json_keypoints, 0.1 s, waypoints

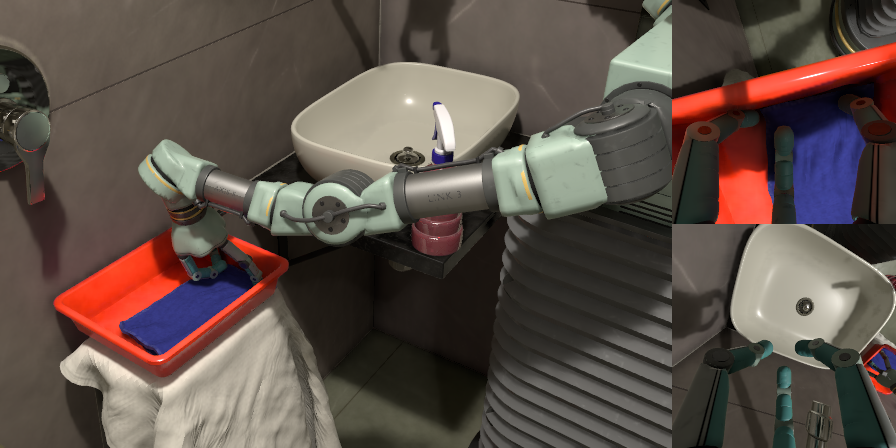R 591 -199 1097, 0 0 -100, 0 100 0, 30, tips 0 -23 147, 20 12 147, -20 12 147. L 623 354 701, -5 -25 -97, -95 -29 13, 70, tips 0 74 146, 34 -20 146, 13 7 121. Camera -185 1056 1482, 52 -66 -54, -79 -61 -1
{"right": {"points": [591.5, -198.6, 1217.1, 591.2, -223.7, 1097.1, 591.3, -173.5, 1097.1], "thumb": [0.0, -23.1, 146.7], "index": [20.0, 11.5, 146.5], "middle": [-20.0, 11.5, 146.5]}, "left": {"points": [628.9, 384.0, 817.6, 580.3, 341.2, 707.1, 665.1, 367.5, 695.8], "thumb": [0.0, 73.7, 146.4], "index": [34.3, -20.1, 146.0], "middle": [12.8, 7.4, 121.2]}}

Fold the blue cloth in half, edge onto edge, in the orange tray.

{"right": {"points": [591.5, -198.4, 1217.1, 591.3, -223.2, 1097.1, 591.4, -173.6, 1097.1], "thumb": [0.0, -22.9, 147.0], "index": [20.0, 12.0, 147.2], "middle": [-20.0, 12.0, 147.2]}, "left": {"points": [629.4, 384.8, 822.2, 581.2, 341.7, 711.6, 666.3, 368.7, 700.5], "thumb": [0.0, 74.0, 146.4], "index": [34.0, -20.9, 146.0], "middle": [12.7, 7.5, 121.2]}}
